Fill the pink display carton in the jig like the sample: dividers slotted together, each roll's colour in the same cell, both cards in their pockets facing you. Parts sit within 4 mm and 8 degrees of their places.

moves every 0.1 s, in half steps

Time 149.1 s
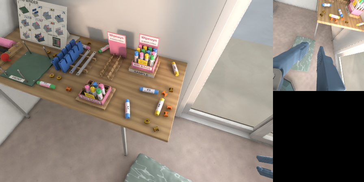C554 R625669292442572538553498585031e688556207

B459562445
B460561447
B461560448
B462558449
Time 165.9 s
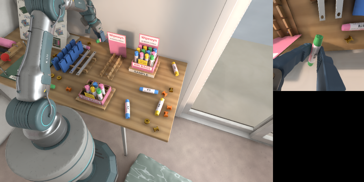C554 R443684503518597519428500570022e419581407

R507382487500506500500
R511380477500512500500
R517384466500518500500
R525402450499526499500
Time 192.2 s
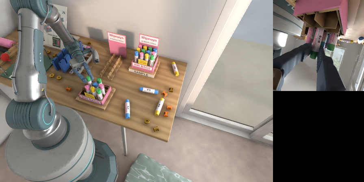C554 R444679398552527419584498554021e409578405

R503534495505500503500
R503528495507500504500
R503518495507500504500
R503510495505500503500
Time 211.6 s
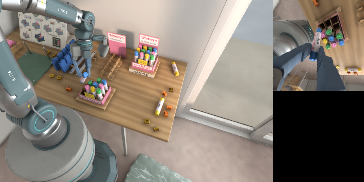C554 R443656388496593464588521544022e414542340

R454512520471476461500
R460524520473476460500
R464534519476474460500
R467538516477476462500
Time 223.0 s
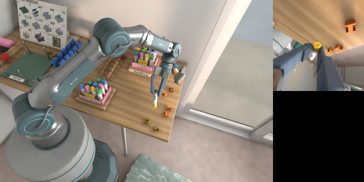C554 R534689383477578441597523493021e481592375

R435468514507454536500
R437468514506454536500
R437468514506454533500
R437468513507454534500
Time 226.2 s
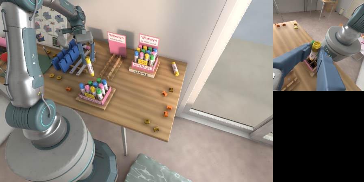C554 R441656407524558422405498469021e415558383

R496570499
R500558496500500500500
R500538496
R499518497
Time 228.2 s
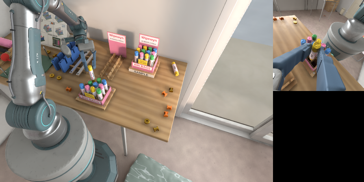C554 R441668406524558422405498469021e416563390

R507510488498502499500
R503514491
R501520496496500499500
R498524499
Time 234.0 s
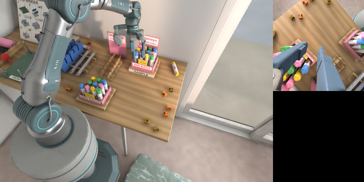C554 R507667432508594468402502480034e449566384

R613492537532504504500
R613496538532504504500
R611502536532504504500
R606518534532504503500
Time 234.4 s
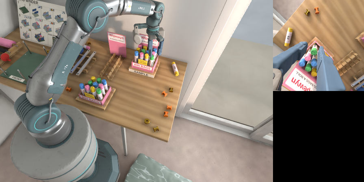C554 R531667440504599489401502484034e463573383

R600534535530504505500
R592556533528506504500
R586570531526504502500
R583578527526504502500
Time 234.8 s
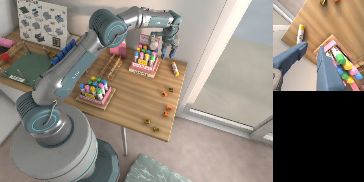C554 R551680447500600508401501487034e478588384

R581578527526504503500
R575578525524504503500
R566572524520504502500
R542554517514502501500
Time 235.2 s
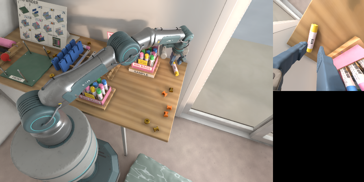C554 R567695451497597522400500490034e490611384

R523536510510502501500
R507516507
hold
hold
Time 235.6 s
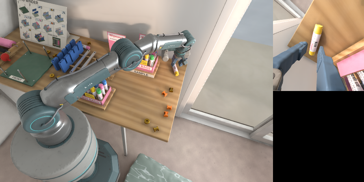C554 R569699453497597525400499491034e493619384

hold
hold
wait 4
R492496497
hold
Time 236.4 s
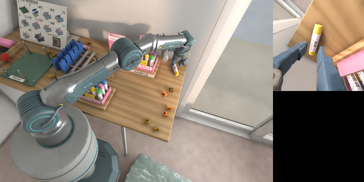C554 R569699453497597526400500491034e493618384

hold
hold
R498502498500498498500
R500512496
R500522496
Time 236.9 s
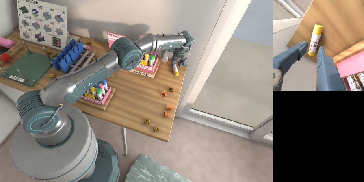C554 R569700453498597525401500490034e493618384

R500528496
R498526498
R498522498
R498512498
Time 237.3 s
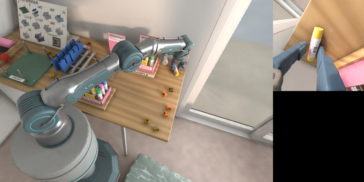C554 R569706452498597526401500490034e494622384

R498506498
R498500498
hold
hold
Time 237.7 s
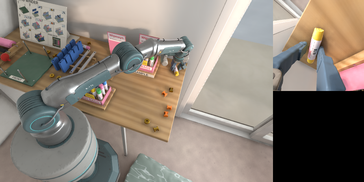C554 R570708452498597525400500490034e494623384

R496496498500498500485
hold
hold
hold
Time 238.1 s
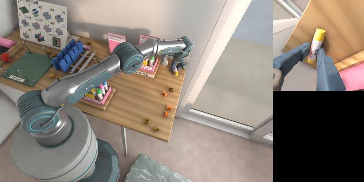C554 R570708452497597525401500489023e494624384

hold
hold
hold
hold
R494486497500504500500
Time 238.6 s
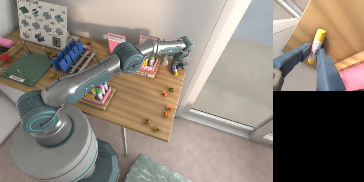C554 R570708452497597525401500489021e494623384

R491474493498508500500
R482454482496518500500
R470438472492530499500
R460420458488542498500
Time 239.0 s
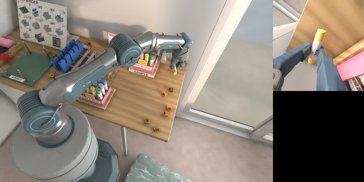C554 R567700449501597523400500503021e491609383

R451418451488552496500
R446428448489556495500
R445444444491556494500
R446464444493554492500
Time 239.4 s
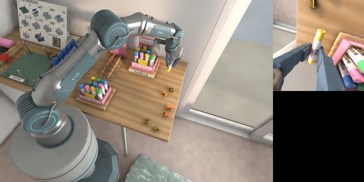C554 R556685439511598513409505541021e478584378

R445480445496552491500
R445490446500552491500
R446492445503552491500
R445498447505550491500
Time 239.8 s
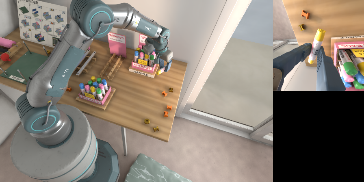C554 R545683427522597507431511572021e467570373

R445508448508548491500
R443528447509546495500
R443546446510546500500
R442560444510548503500
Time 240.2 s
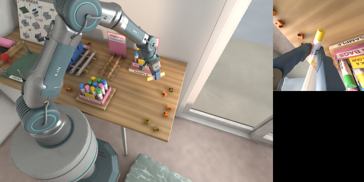C554 R534689416528596505460507591021e461563369

R442566445509546504500
R452564456507538505500
R464554470505526505500
R481538484503514505500
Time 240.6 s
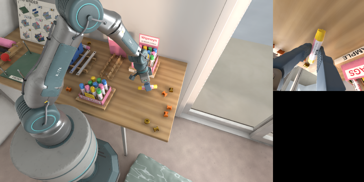C554 R524703407526596502487501599021e462565370

R491520493
R496508498
hold
hold
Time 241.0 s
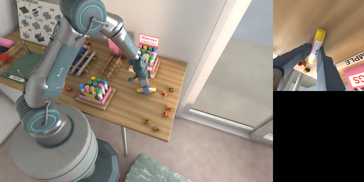C554 R523706406525597502489500599021e464566371

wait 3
R500496500
R502496500
hold
hold
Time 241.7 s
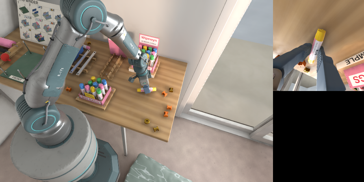C554 R524706407525597502489500599021e464566371

hold
R496500500
R496504500
R498506498
R498506498
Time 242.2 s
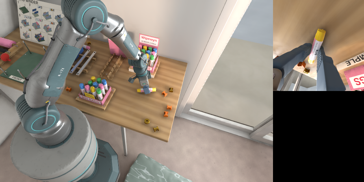C554 R524707407525597502489500599021e464567371

R498508498
R496508500
R498506500
R498496500
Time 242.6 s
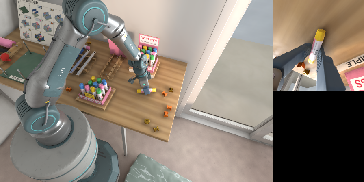C554 R524708406525597502489501599021e465567372

hold
hold
hold
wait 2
R498498498500500498512
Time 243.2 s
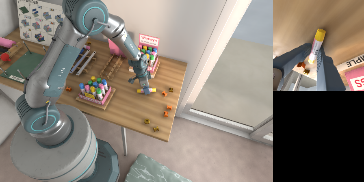C554 R524708407525597502489500599021e465567371

hold
R496498500500500500500
hold
hold
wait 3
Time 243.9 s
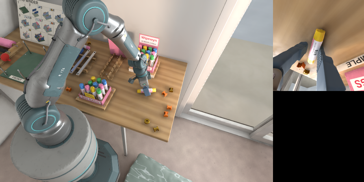C554 R524708407526597502489501599033e465567372

R498490500
R498482502
R498468502
R500458502500502504500
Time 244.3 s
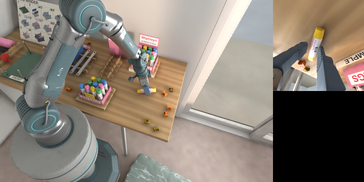C554 R523704407525597502489501599033e463566370

R502456500499502512500
R502468500498500522500
R504482500497500532500
R504490502495500542500
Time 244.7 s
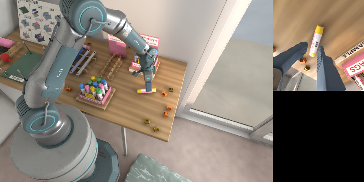C554 R524698407507600500490501599033e465565368

R506494503495502548500
R506494503495502550500
R504494500497500550500
R504494498497500550500
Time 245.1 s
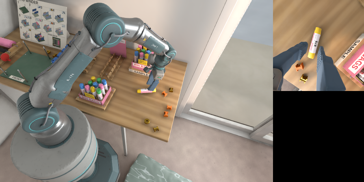C554 R526697408471596497490500599033e477577370

R504494498495500550500
R504496500495502550500
R504498500495502548500
R504498498494500544500
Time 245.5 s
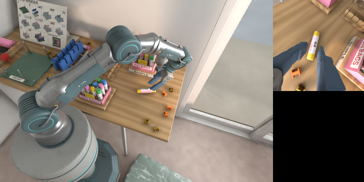C554 R528697409440580495490500600033e491597372

R502498498495500534500
R500498498498502522500
R498498498499502510500
hold
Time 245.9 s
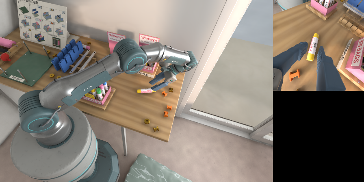C554 R529697408430571494491500600033e497611373

hold
hold
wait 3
R496506496500498500500
R496514496
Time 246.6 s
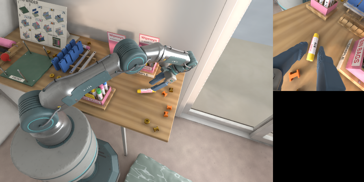C554 R528697408430571493490500600033e497611373

R496524496500498500500
R496530496
R496530496
R496524496
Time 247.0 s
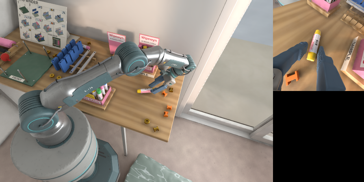C554 R528704408430571492490500599033e498615374

R498514496
R498508496
hold
hold
